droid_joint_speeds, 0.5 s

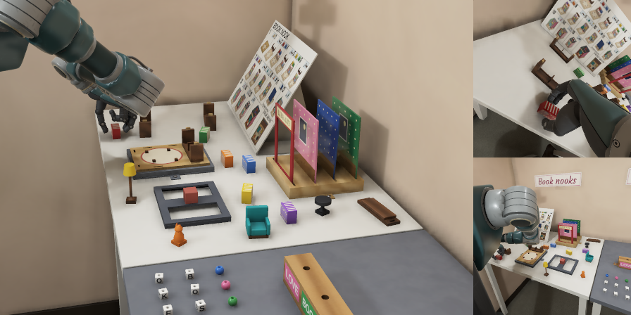R joints 49 -3 -89 89 15 -108 112, 440 165 826, 0 0 -100, 89 -46 0, 39, tips 15 20 124, 23 74 126, 6 75 125, -10 40 66, -21 39 60. Torso joints 747. Base. Camera -440 -1279 1462, 62 67 -40, 74 -68 1

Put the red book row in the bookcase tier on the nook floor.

[0.00, 0.00, 0.00, 0.00, 0.00, 0.00, 0.00, 0.78, 0.000, 0.013, 0.000, 0.000, -0.017, 0.000, 0.000, -0.013, 0.000, 0.000, 0.000, 0.000, 0.000, 0.000, 0.000, 0.000, 0.000, 0.000, 0.000]
